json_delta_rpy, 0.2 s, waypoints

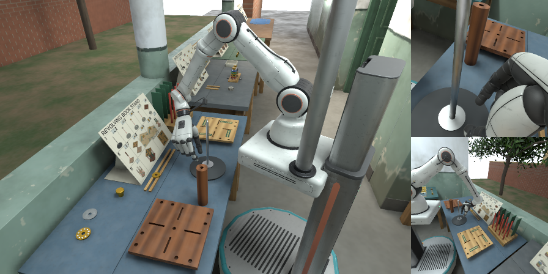R 420 152 81, -34 -16 -93, -42 91 0, 23, tips 21 36 176, 22 98 178, 9 62 105, -14 57 94, -30 55 85. Base. Camera -226 872 816, 53 -64 -55, -78 -63 -1

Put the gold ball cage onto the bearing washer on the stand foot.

{"arm": {"position": {"x": 11.0, "y": 4.5, "z": 8.2}, "rotation": {"roll": 0.0, "pitch": 0.1, "yaw": 0.0}, "grip": 0.16, "thumb": {"thumb_x": 0.1, "thumb_y": -0.1, "thumb_z": 0.0}, "index": {"index_x": -0.9, "index_y": -0.9, "index_z": -0.1}, "middle": {"middle_x": -0.1, "middle_y": 0.6, "middle_z": 0.2}, "ring": {"ring_x": -0.1, "ring_y": 0.0, "ring_z": -0.6}, "little": {"little_x": 0.3, "little_y": 0.0, "little_z": 0.1}}}
